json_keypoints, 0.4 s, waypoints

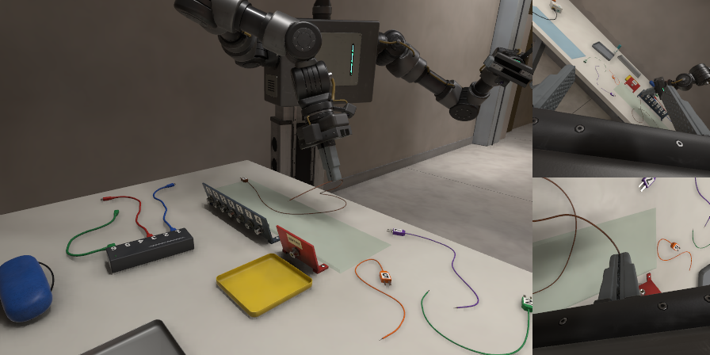R 596 -231 114, 40 12 -91, 84 36 42, 1. L 534 303 306, 65 -76 -7, -66 -61 44, 110. Base. Camera 1215 -590 363, -89 30 -34, 32 95 0
{"right": {"points": [547.7, -244.4, 222.8, 587.4, -234.3, 109.5, 604.7, -226.8, 118.2]}, "left": {"points": [456.3, 394.3, 314.8, 490.8, 263.8, 334.9, 577.1, 342.6, 278.0]}, "base": [0.0, 0.0, 0.000]}

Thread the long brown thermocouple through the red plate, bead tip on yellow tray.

{"right": {"points": [568.2, -234.8, 201.8, 605.5, -232.8, 87.3, 618.6, -218.7, 93.6]}, "left": {"points": [456.2, 394.4, 315.0, 490.7, 263.9, 335.0, 577.0, 342.7, 278.1]}}
